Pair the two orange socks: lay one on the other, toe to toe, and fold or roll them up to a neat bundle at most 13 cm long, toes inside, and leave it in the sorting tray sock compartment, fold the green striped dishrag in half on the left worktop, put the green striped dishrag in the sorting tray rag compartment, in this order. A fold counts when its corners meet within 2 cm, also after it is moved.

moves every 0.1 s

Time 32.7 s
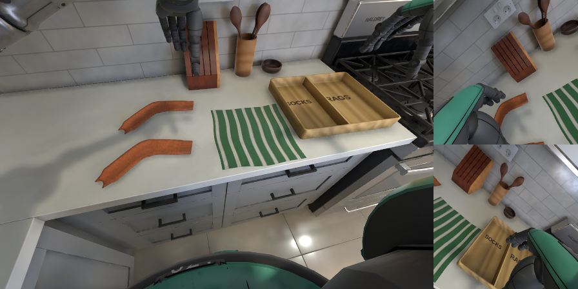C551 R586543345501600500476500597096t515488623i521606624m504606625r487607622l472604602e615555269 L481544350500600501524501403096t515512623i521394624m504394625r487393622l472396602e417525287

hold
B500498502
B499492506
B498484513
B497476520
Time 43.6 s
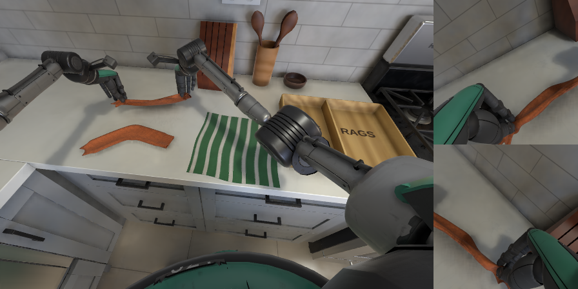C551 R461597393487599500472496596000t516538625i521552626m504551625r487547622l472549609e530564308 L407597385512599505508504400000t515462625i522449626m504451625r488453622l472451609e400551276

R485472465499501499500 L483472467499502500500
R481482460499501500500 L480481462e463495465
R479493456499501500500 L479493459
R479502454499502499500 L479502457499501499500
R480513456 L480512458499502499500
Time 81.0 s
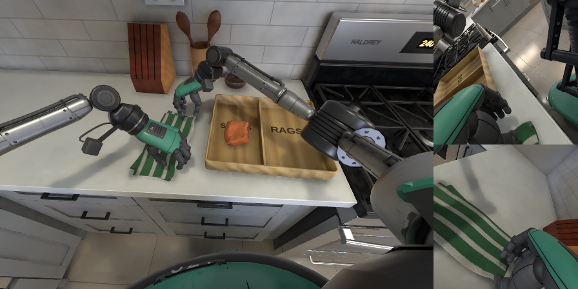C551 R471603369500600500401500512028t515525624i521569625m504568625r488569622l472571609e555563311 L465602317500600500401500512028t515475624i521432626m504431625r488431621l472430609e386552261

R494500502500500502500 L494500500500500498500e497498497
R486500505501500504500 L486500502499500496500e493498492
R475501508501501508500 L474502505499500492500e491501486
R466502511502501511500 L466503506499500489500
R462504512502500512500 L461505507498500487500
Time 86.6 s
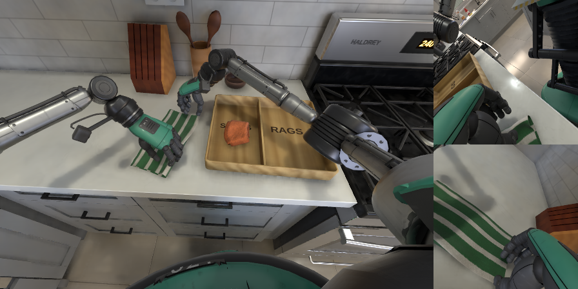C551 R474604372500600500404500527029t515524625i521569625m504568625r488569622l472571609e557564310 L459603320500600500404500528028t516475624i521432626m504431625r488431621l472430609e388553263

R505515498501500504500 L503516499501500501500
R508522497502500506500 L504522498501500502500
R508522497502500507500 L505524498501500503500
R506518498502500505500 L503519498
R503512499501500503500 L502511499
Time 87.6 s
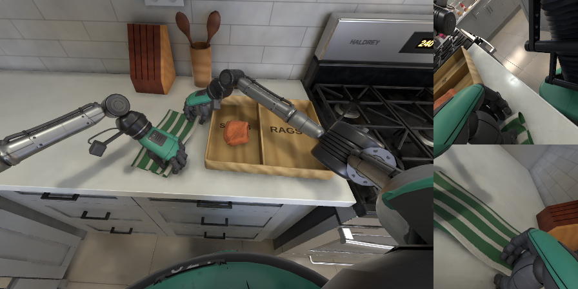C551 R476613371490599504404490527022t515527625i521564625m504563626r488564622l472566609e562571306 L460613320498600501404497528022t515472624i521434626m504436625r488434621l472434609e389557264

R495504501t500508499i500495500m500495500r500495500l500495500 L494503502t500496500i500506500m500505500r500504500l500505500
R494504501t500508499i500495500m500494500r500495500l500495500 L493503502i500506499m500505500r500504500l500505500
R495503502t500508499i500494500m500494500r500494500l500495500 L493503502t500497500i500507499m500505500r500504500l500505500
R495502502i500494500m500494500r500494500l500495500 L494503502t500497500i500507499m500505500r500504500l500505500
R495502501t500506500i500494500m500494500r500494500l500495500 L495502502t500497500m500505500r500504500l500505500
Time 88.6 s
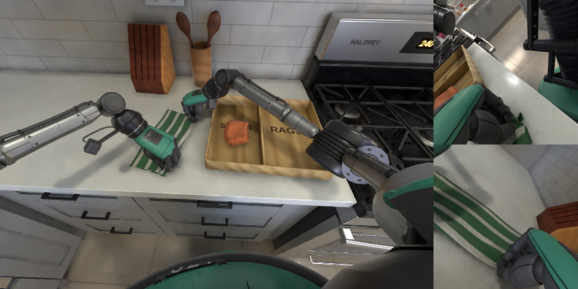C551 R473614372490599504404489527000t514539626i521549625m504549626r488548622l473551609e559571306 L457613321497600501404497528001t515463625i521446627m503448627r488447621l473450609e389556263

Lt500492500i500508498r500504500
Rt501507498i500499500l500499500 Lt500491498r500506500
Rt501513495i499495498m500496498 Lt501483494i499508497m500507496
Rt502520492i499491496m500494497 Lt502476491i499511496m500509496
Rt502520492i499490496 Lt503475491m501509496
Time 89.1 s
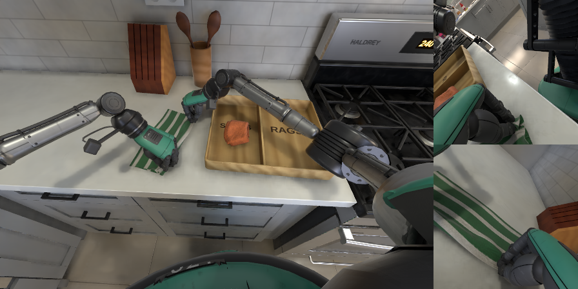C551 R473614372490599504404489527000t514543625i521550625m503547625r488547622l473549609e559571306 L457613321497600501404497528000t514463626i522451625m503450627r488453621l473451609e389556263

hold
hold
hold
R500496500
R499491500t503517493
R497489502500500499500t502509496i499497498m501501499r499505500l499505501
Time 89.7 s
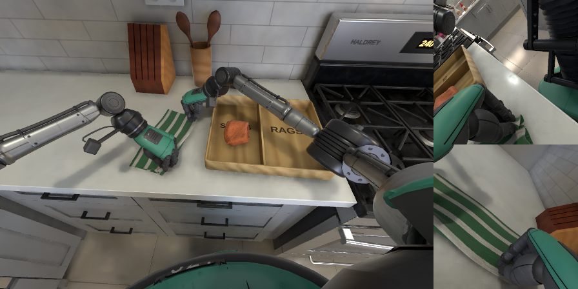C551 R473612372490599504404490527000t514543624i521550626m503547625r488547622l472549609e560570306 L457613321497600501404497528000t515463626i523451625m504450627r488453621l473451609e389556263

R496493502499500497500t501493499i500509500m501513500r500510500l498512501
R495496501499500497500t501482500i500516500m499521501r499519500l500519500
R494497501499500497500t501482501i500516500m500514501r500514500l500514500
R494498502499500497500i500512500m500511500r501509499l501507499
R494497502499500497500r501506500l501506499
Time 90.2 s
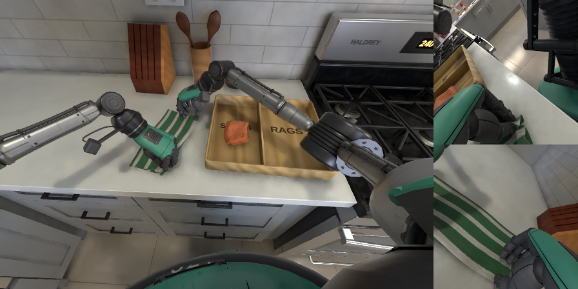C551 R471610372496600502404495527027t515526625i521568625m503567625r488566621l472567610e556568309 L457613321497600501404497528000t515463626i523451625m504450627r488453621l473451609e389556263

R494497502499500497500t500498500i500502500
R495498501499500497500
R495498502499500497500l500501500
R495498501499500498500
hold
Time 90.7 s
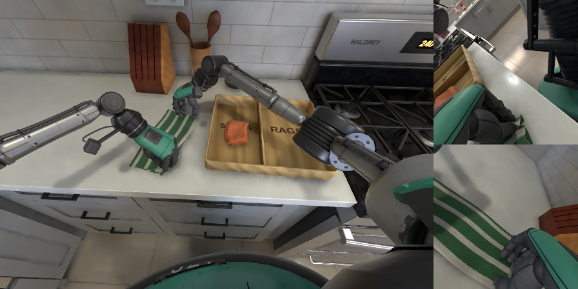C551 R468609373500600500404500527030t515525625i521569625m503569625r488569622l472572609e551565310 L457613321497600501404497528000t515463626i523451625m504450627r488453621l473451609e389556263

hold
R500500501
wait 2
R501505500
R502511499
R503515499
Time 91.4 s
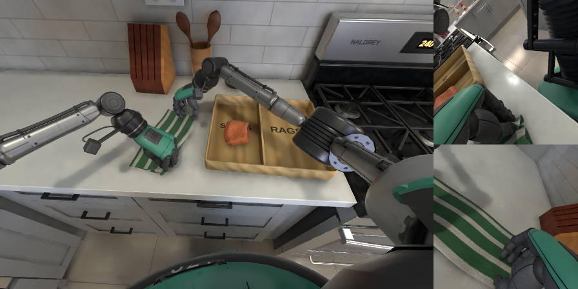C551 R469611373500600500404500527030t515525625i521569625m503569625r488569622l472572609e551566310 L457613321497600501404497528000t515463626i523451625m504450627r488453621l473451609e389556263

R503515500
R502512500
R501508500
R501508500
R501507500t500503500i500498500m501498500r500497500l500497500
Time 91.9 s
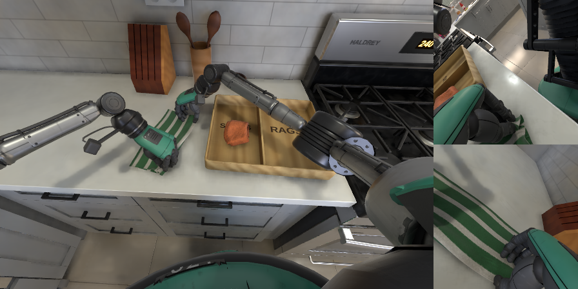C551 R469614373499600501404499527030t515524624i521569625m504569625r488569622l472572609e551567309 L457613321497600502404497528000t515463626i523451625m504450627r488453621l473451609e389556264

R500507500t500505500i500495500m500496500r500494500l500495500
R499506500l500495500
R498506501t500505500i500495500m500496500r500494500l500495500
R498506501t500505500i500495500m500496501r500494500l500495500
R498506501t500505500i500495500m500496501r500494500l500495500
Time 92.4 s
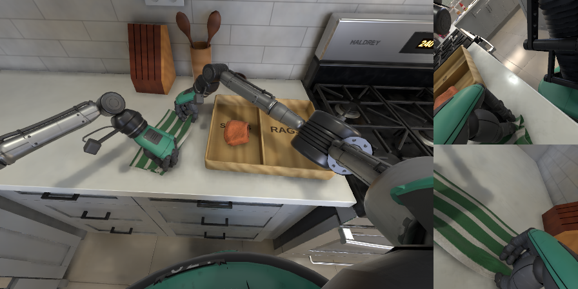C551 R469614373499600500404499527019t515529625i521563625m504564625r488561622l472565609e551567310 L457613321497600501404497528000t515463626i523451625m505450627r488453621l473451609e389556263

R498506501t500505500i500495500m500496500r500494500l500495500
R498506501t500505500i500495500m500495500r500494500l500495500
Rt500505500i500495500m500495500r500494500l500495500
R499505501t500506500i500495500m500496500r500494499l500495500
R498505501i500494499m500495500r500494499l501495500
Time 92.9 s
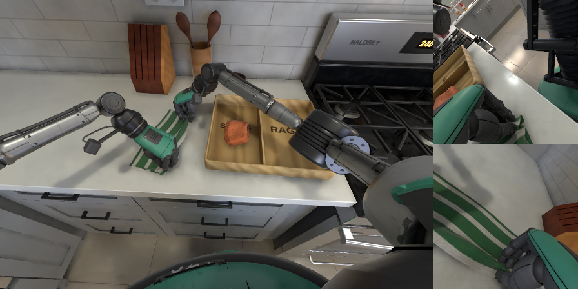C551 R467614374500600500404499527008t515534625i521557626m504556625r488552622l472557609e549567310 L457613321497600501404497528000t515463626i523451625m505450627r488453621l473451609e389556263

Rt500502499i500493499m500495500r500495500l501495500
Ri500493499m500495500l500495500
R500506500i500498500m500495500l500495500
Ri499499499m500495500
Rt500509498i499495498m500499499
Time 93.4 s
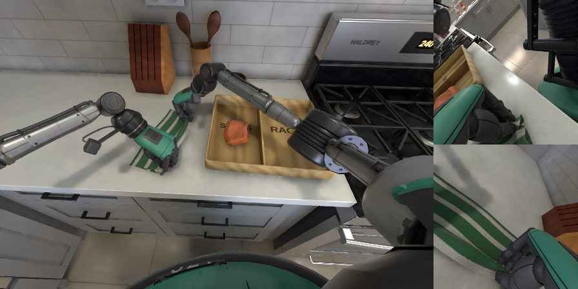C551 R467614374499600501404499527005t515532625i521554626m504550626r488547622l472549609e549567310 L457613321497600501404497528000t515463626i523451625m505450627r488453621l473451609e389556263

Rt501515496i499492497m501499498
Rt502522493i499488496m501498498
Rt502522493m501496498
hold
Rm500496498
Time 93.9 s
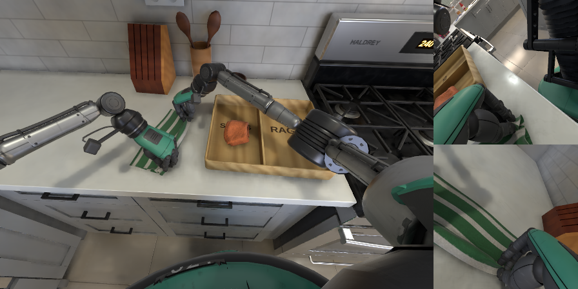C551 R467614374499600501404499527000t514537624i520553626m504551625r488547622l472549609e549567310 L457613321497600501404497528000t515463626i523451625m505450627r488453621l473451609e389556263

Ri499489496
R501505500
R500502500 L498500501
R500498501 L498496501
R498489501m500495498 L497487501
R497480500i500489496 L497479501
R496471500 L496472502
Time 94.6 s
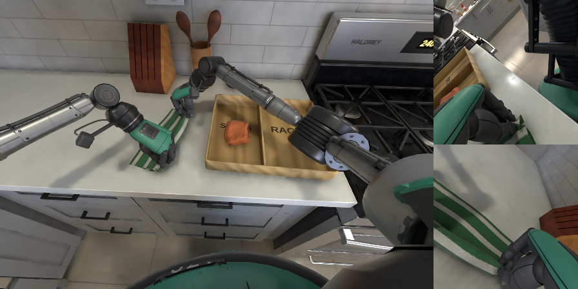C551 R466608373500600500404500527000t514537624i521553626m504552625r488547622l472549609e549565310 L456607321497600501404497528000t515463626i523451625m505451627r488453621l473451609e388554263

R496467500 L496468502
R496466500500500503500i499489496 L495464502
R498465500501500505500 L495462502
R501465500503500509500t502518493 L495460502e497481504
R504464499504500512500 L495457502
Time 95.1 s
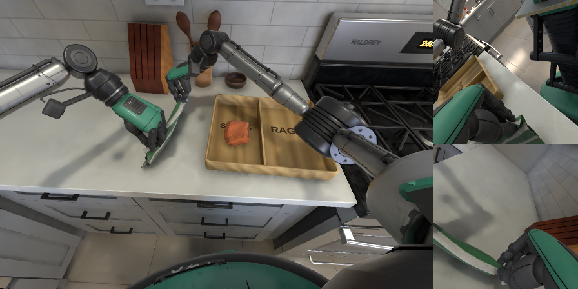C551 R465590373490599503404490527000t514537624i522552626m504552625r488547622l472549609e551561312 L453587322497600501404497528000t515463626i523451625m505451627r488453621l473451609e387547264

R505463498504500514500m501494497 L495455501
R505463498504500515500 L496456501
R505467499504500514500 L496460501
R504473499503500511500 L496466501
R503481499502500508500 L497475501
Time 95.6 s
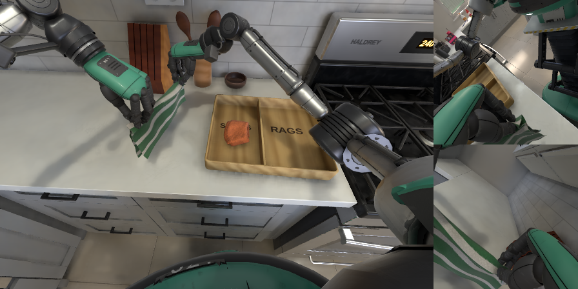C551 R466573373468594510409466526000t515538624i522552626m504552625r488547622l472549609e560564310 L451567323497600501404497528000t515463626i523451625m505451627r488453621l473451609e386539266

R502488499502500505500 L498485501
R501495500501500503500 L499493501
hold
hold
L500500499
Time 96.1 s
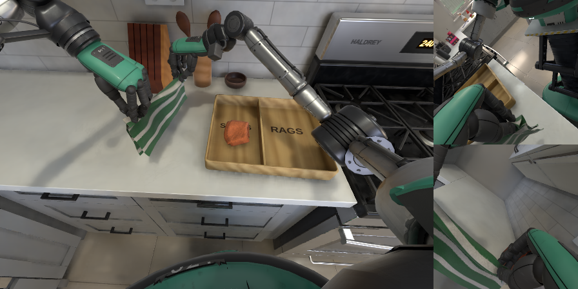C551 R467571373464593511411463525000t515538624i522552626m504552625r488547622l472549609e561565309 L451564323497600501404497528000t515463626i523451625m505451627r488453621l473451609e387538266

hold
hold
hold
hold
hold
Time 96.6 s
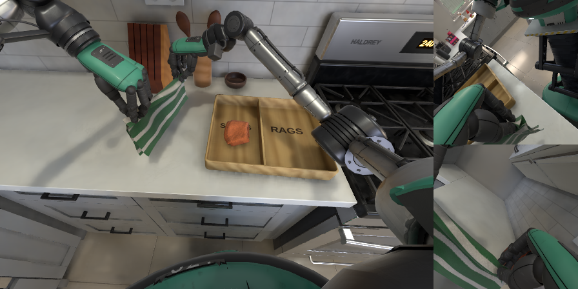C551 R467571373464593511411463525000t515538624i522552626m504552625r488547622l472549609e561565309 L451564323497600501404497528000t515463626i523451625m505451627r488453621l473451609e387538266

hold
hold
hold
hold
B499498499
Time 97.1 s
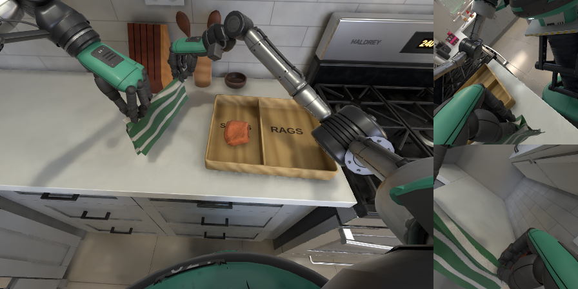C551 R467571373464593511411463525000t515538624i522552626m504552625r488547622l472549609e561565309 L451564323497600501404497528000t515463626i523451625m505451627r488453621l473451609e387538266

B497492498
B494484496
B491476494
B488469491
B485462489
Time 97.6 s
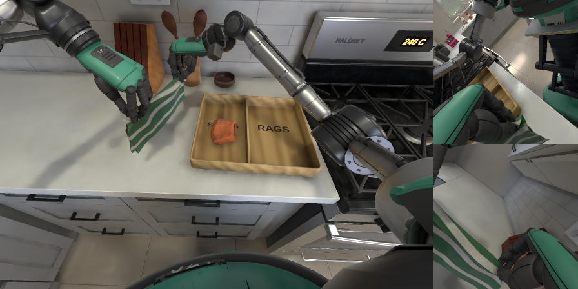C551 R467571373465593511411463525000t515538624i522552626m504552625r488547622l472549609e559565310 L451564323497600501404497528000t515463626i523451625m505451627r488453621l473451609e385538266

Ri498488495 B483458488
B482454488
B481452487
B480451486
B480452486
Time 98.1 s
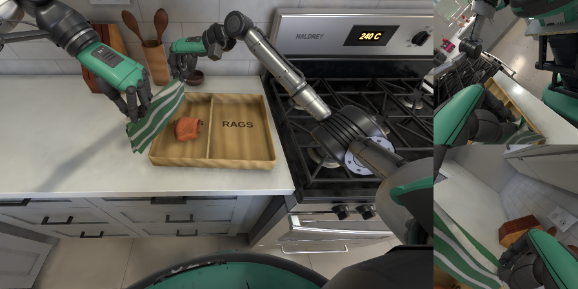C551 R467571373464593511411463525000t514538624i520553626m504552626r488547622l472549609e558565310 L451564323497600501404497528000t515463626i523451625m505451627r488453621l473451609e384538266

R500499499 B482453487
B483456488
B485460489
B486466491
B489473492
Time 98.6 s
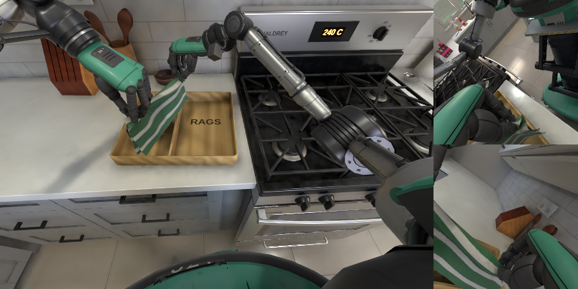C551 R466571373464593511411462525000t514538624i520553626m504552626r488547622l472549609e558565310 L450564323497600501404497528000t515463626i523451625m505451627r488453621l473451609e384538266

B492480494
B496488496
hold
hold
hold
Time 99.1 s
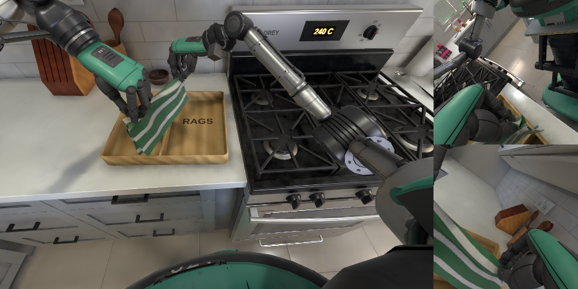C551 R467571373464593511411463525000t514538624i520553626m504552626r488547622l472549609e561565309 L451564323497600501404497528000t515463626i523451625m505451627r488453621l473451609e387538266

hold
hold
hold
hold
hold
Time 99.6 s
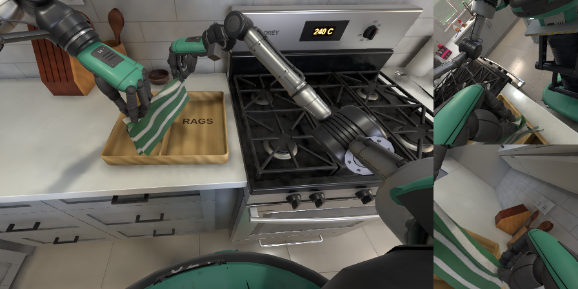C551 R466571373464593511411463525000t514538624i520553626m504552626r488547622l472549609e561565309 L451564323497600501404497528000t515463626i523451625m505451627r488453621l473451609e386538266

hold
hold
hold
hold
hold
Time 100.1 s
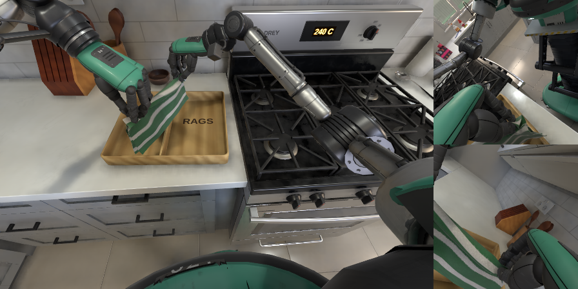C551 R466571373464593511411463525000t514538624i520553626m504552626r488547622l472549609e561565309 L451564323497600501404497528000t515463626i523451625m505451627r488453621l473451609e387538266

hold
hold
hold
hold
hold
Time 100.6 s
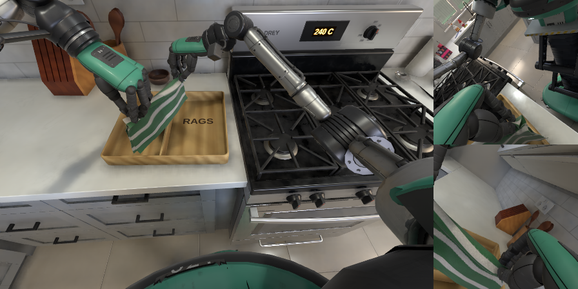C551 R466571373464593511411463525000t514538624i520553626m504552626r488547622l472549609e561565309 L451564323497600501404497528000t515463626i523451625m505451627r488453621l473451609e387538266

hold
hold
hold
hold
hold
